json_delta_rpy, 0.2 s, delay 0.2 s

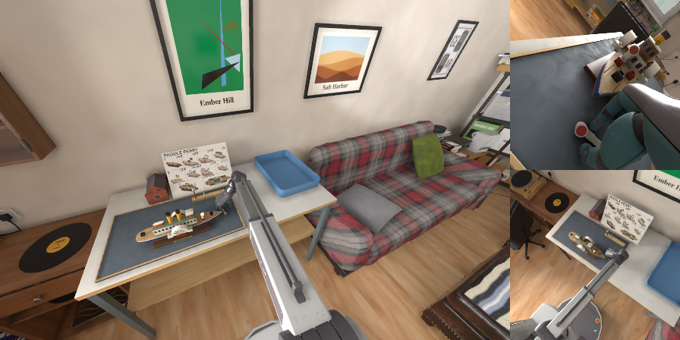R 743 95 23, 9 3 -100, -28 96 0, 7, tips 15 29 122, 15 66 123, 6 36 87, -8 31 78, -18 32 70. Base. Camera 37 143 812, 77 -26 -58, -32 -95 0

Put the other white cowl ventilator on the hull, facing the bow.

{"arm": {"position": {"x": -0.4, "y": 0.5, "z": 0.4}, "grip": 0.01, "thumb": {"thumb_x": 0.0, "thumb_y": 2.2, "thumb_z": 0.1}, "index": {"index_x": 0.0, "index_y": -2.0, "index_z": -1.0}}}
